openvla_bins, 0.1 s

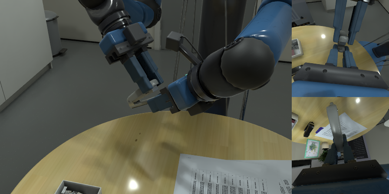R 10 -28 627, 51 86 -5, 70 -39 60, 21. L 28 10 631, -54 26 80, 70 -39 60, 19. Camera 499, 0 -84 -54

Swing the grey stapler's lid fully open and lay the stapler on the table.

123 122 130 126 129 127 52 128 128 128 128 128 128 0
